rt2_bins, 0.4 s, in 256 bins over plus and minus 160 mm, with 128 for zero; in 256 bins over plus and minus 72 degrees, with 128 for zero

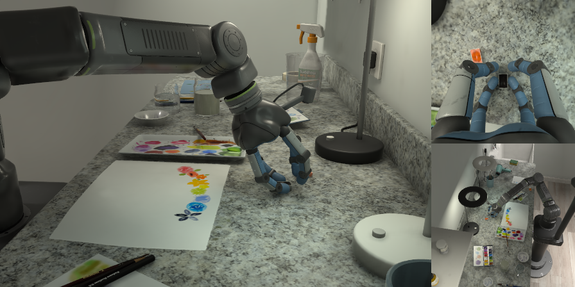R 566 48 21, 49 5 -87, -53 -77 -35, 29, tips 0 -22 146, 23 0 146, 1 23 146, -23 -1 146. Camera 502 -658 322, -8 94 -32, 100 9 -1

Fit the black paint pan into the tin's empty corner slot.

0 128 128 138 128 128 128 207 128 126 129 130 128 130 127 130 131 126 129 131
